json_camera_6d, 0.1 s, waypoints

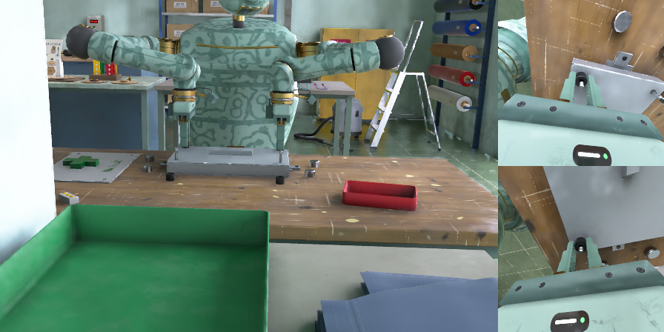R -186 -71 1643, -2 97 25, -5 25 -97, 20. L 90 -62 1634, -2 97 23, -4 23 -97, 20. Base. Camera 377, 2 -97 -24
{"right": {"position": [-0.186, -0.071, 1.643], "rotation": [0.999, 0.030, -0.039, -0.045, 0.249, -0.967], "gripper": 0.020}, "left": {"position": [0.090, -0.062, 1.634], "rotation": [0.999, 0.032, -0.030, -0.037, 0.231, -0.972], "gripper": 0.020}, "base": [0.000, 0.000, 0.000]}

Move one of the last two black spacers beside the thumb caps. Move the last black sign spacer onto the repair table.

{"right": {"position": [-0.185, -0.110, 1.634], "rotation": [0.999, 0.027, -0.036, -0.041, 0.244, -0.969], "gripper": 0.000}, "left": {"position": [0.091, -0.101, 1.625], "rotation": [1.000, 0.022, -0.023, -0.027, 0.229, -0.973], "gripper": 0.000}, "base": [0.000, 0.000, 0.000]}
